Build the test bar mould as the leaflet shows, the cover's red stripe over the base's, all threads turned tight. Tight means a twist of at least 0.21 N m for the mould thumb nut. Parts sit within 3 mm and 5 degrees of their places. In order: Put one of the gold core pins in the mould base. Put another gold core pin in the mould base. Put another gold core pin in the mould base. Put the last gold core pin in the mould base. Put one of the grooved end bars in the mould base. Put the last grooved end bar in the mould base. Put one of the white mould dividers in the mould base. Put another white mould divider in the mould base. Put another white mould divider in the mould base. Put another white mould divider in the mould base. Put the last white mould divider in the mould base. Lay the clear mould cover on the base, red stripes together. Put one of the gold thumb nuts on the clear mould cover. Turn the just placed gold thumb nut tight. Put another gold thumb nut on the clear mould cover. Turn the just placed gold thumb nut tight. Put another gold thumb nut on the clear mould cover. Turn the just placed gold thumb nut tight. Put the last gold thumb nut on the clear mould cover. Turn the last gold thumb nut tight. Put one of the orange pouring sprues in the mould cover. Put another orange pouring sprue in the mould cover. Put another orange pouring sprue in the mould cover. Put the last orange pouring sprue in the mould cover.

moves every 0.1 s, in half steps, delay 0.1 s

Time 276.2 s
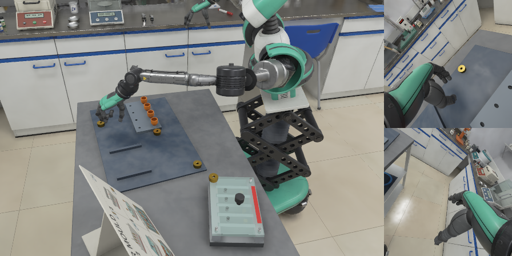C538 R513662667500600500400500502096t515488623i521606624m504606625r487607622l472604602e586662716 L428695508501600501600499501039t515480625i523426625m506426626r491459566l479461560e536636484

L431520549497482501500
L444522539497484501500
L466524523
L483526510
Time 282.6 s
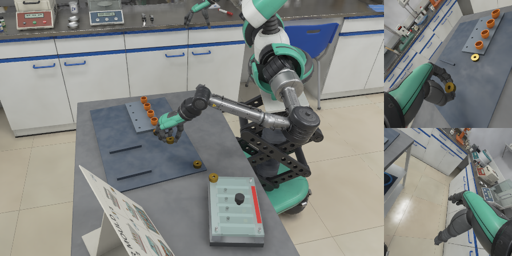C538 R512662667500600500400500502096t515488623i521606624m504606625r487607622l472604602e586662716 L492690472499600500597501478021t515472624i524437625m507436625r490460559l481465558e598667462

L601490441500514496500
L601492441499514497500
L601492441501514498500e548536525
L600492440501514498500e540530524
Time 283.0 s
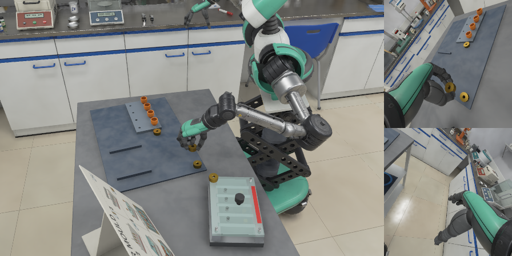C538 R512662667500600500400500502096t515488623i521606624m504606625r487607622l472604602e586662716 L512689460500600500595500468021t515472624i524437625m507436625r490460559l481465558e609675466

L600492440501514498500e532528522
L600494440499514497500
L601496441499514497500
L600498440501514498500
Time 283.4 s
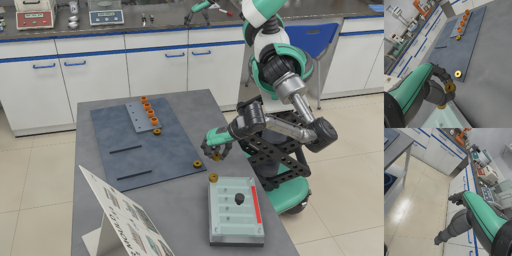C538 R512662667500600500400500502096t515488623i521606624m504606625r487607622l472604602e586662716 L531687448500600500591500459021t515472624i524437625m507436625r490460559l481465558e616680471

L596502443501514498500e541476511
L584504451501512498500e542466509
L569508460499510497500e536462507
L544516473e525474507
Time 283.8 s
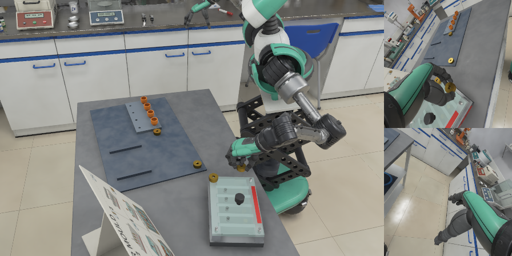C538 R512662667500600500400500502096t515488623i521606624m504606625r487607622l472604602e586663716 L548688439500600501588500452021t515472624i524437625m507436625r490460559l481465558e622677473

L522524485500504500500e517484505
L507518494500502500500
L503508499
hold
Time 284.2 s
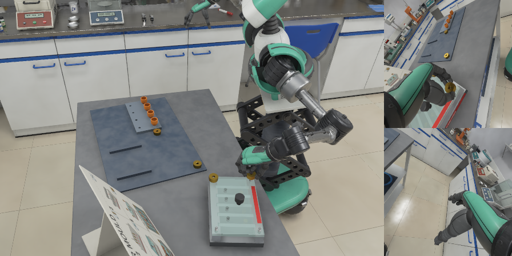C538 R512662667500600500400500502096t515488623i521606624m504606625r487607622l472604602e586662716 L553692435500600500586500449021t515472624i524437625m507436625r490460559l481465558e626673474

hold
L500498500
hold
L500502500
L500506500
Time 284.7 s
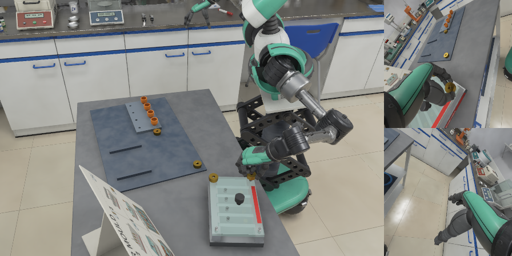C538 R512662667500600500400500502096t515488623i521606624m504606625r487607622l472604602e586662716 L554692435500600500586500450021t515472624i524437625m507436625r490460559l481465558e626673474

L500506500
L500506500
L500510500
hold
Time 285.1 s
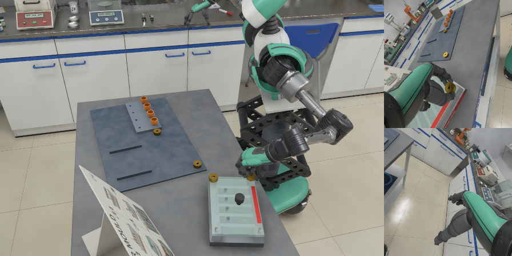C538 R512662667500600500400500502096t515488623i521606624m504606625r487607622l472604602e586662716 L554694435500600500586500450021t515472624i524437625m507436625r490460559l481465558e627674474

L500504500
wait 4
L498500499
hold
hold
Lt501490498i499504499m500505499l500500501
Lt500497499i500501499m500502499l499500500
Lt500501500i500499500m500499500l501500500
Lt500501500i500499500m500498500l501500500
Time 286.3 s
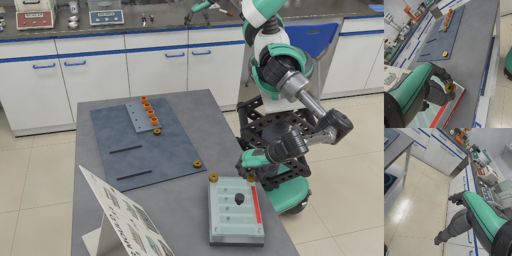C538 R513662667500600500400500502096t515488623i521606624m504606625r487607622l472604602e586662716 L553695435500600500586500450024t516474625i524436625m507435625r490460559l480465558e627674474

Lt500501500i500498500m500498500
Lt500502500i500497500m500497500
Lt500505500i500494500m500494500r500500501l500499500
Lt499507500i500491500m500492500r500500503
Lt499505500r500500504l500499500
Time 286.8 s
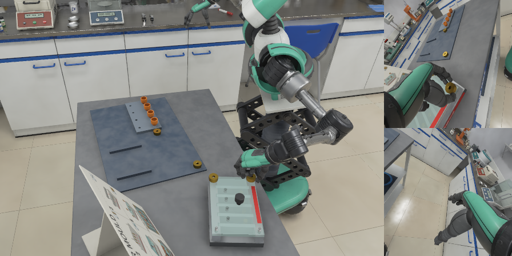C538 R512662667500600500400500502096t515488623i521606624m504606625r487607622l472604602e586662716 L553695435500600500586500450035t515479625i524429625m507428625r490460560l480465559e627674474

Lt500502500r500500504l500499500
Lr500499503l500499500
Lr500500502l500499500
Lr500500502l500499500
Ll500499500
Ll500499500
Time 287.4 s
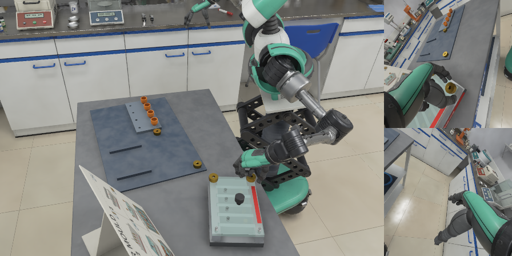C538 R512662667500600500400500502096t515488623i521606624m504606625r487607622l472604602e586662716 L553695435500600500586500450041t515481625i524426625m507425625r490460566l479462559e627674474

Ll500499500
Ll500499500
Ll500499501
L489500500502500505500
L468500497508500512500
L455498498509500515500
L451498503
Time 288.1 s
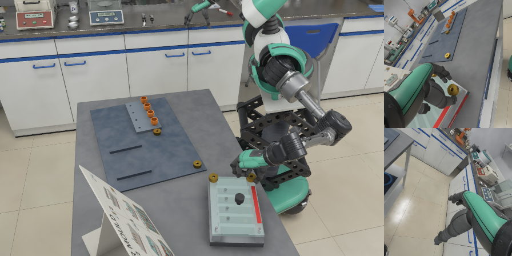C538 R513662667500600500400500502096t515488623i521606624m504606625r487607622l472604602e586662716 L548695435494600504586507450046t515486625i524425625m507425625r490460566l479461560e624674473

L459500519t500493499
L472500540t501491499
L498498549t503491499e520518519
L528498542t506493500e529522528
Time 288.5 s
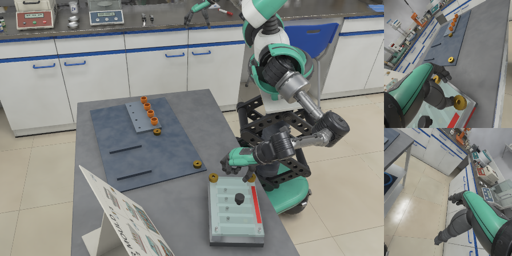C538 R512662667500600500400500502096t515488623i521606624m504606625r487607622l472604602e586662716 L543695440493600505586508449038t511478624i524425625m507425625r490460566l479461560e624675473

L546500520t506498500
L545502491t503501500
L532502470t501505501
L515502461t499507501
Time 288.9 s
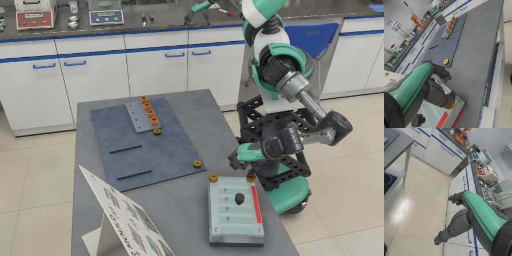C538 R513662667500600500400500502096t515488623i521606624m504606625r487607622l472604602e586662716 L550694442493600505586508450032t519473623i524425625m507425625r490460566l479461560e628677477

L497502462t496509501
L481502468t491509501
L466502479t490506501
L455502494t489499500
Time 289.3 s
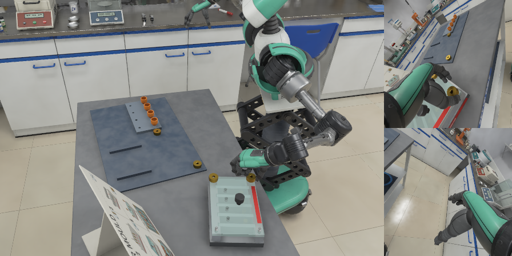C538 R513662667500600500400500502096t515488623i521606624m504606625r487607622l472604602e586662716 L549695435493600505586508450049t520490625i524425625m507425625r490460566l479461560e625675473

L456500516t490493499
L470498539t494489499
L498498549t499488499e520518519
L528500540t503493500e529522528
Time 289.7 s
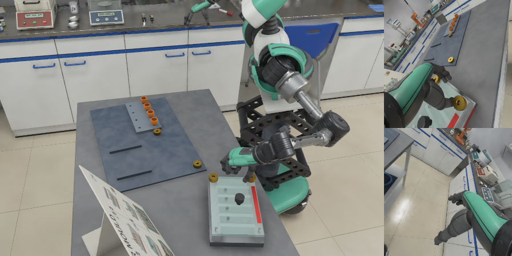C538 R512662667500600500400500502096t515488623i521606624m504606625r487607622l472604602e586662716 L543695440493600504586508450040t506481623i524425625m507425625r490460566l479461560e625675473

L544500519t507497501
L545502491t508502501
L534502471t506507502
L517504460t503512502
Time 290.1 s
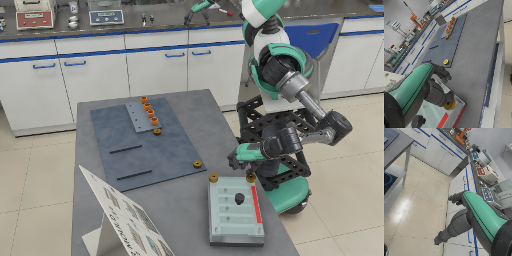C538 R512662668500600500400500502096t515488623i521606624m504606625r487607622l472604602e586662716 L550694442493600504586508449028t517469623i524425625m507425625r490460566l479461560e628677477

L498504458t497515502
L483504464t492515501
L466504477t487511501
L455502494t487502500
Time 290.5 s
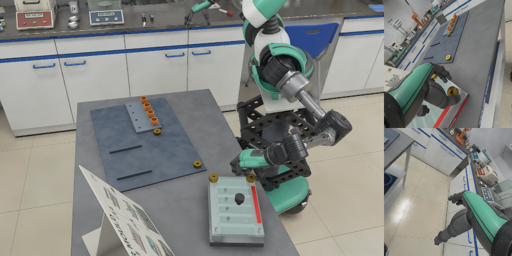C538 R513662667500600500400500502096t515488623i521606624m504606625r487607622l472604602e586662716 L550695435493600505586508450048t523488625i524425625m507425625r490460566l479461560e626675474

L458500517t490495499
L471498538t489487499e500512504
L491498546t489477500
L514498543t498473499
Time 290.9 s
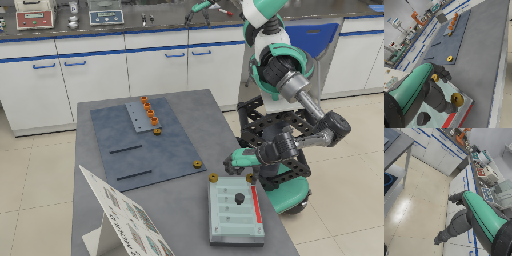C538 R513662667500600500400500502096t515488623i521606624m504606625r487607622l472604602e586662716 L544695439493600504586508450057t499497622i524425625m507425625r490460566l479461560e625676474

L535498526t511474500
L545498502t516482500
L538502477t513496501
L521504461t511505503
